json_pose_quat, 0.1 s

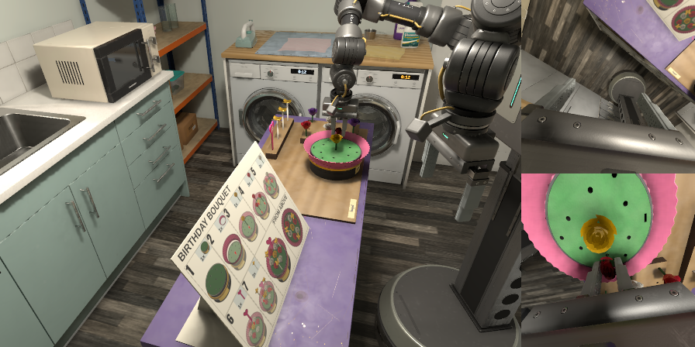R 468 -237 118, -5 -10 -99, 92 -38 0, 23. L 487 405 348, 0 0 -100, 0 -100 0, 110. Camera 831 871 739, -7 -82 -57, -99 11 -4
{"right": {"position": [0.468, -0.237, 0.118], "rotation": [0.028, 0.830, 0.555, -0.046], "gripper": 0.023}, "left": {"position": [0.487, 0.405, 0.348], "rotation": [0.000, 1.000, 0.000, 0.000], "gripper": 0.110}}

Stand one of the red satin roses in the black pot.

{"right": {"position": [0.468, -0.236, 0.108], "rotation": [0.028, 0.830, 0.555, -0.044], "gripper": 0.021}}
